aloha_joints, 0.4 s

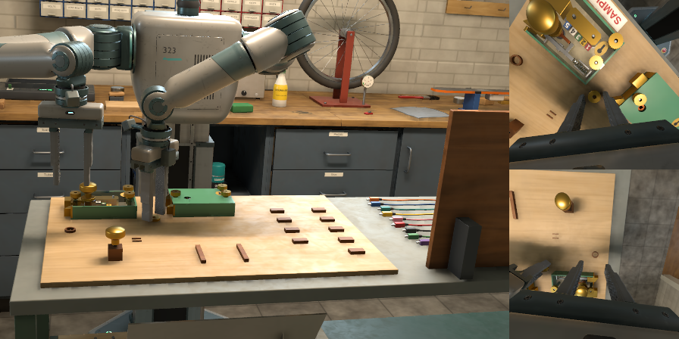R joints 87 55 -80 112 -89 98 63, 557 -312 1011, -1 0 -100, -11 -99 0, 52. L joints 105 -5 -118 95 -76 60 -36, 506 -129 913, 0 0 -100, -78 62 0, 43. Torso joints 723. Base. Camera 2021 -291 1481, -93 24 -28, 23 97 7
[1.837, -0.093, -2.062, 1.656, -1.318, 1.050, -0.627, 0.34, 1.516, 0.956, -1.398, 1.947, -1.552, 1.703, 1.095, 0.41, 0.723, 0.000, 0.000, 0.000]

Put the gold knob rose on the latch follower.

[1.837, -0.102, -2.079, 1.654, -1.315, 1.033, -0.627, 0.17, 1.533, 0.691, -1.419, 1.573, -1.606, 1.699, 0.368, 0.41, 0.723, 0.000, 0.000, 0.000]
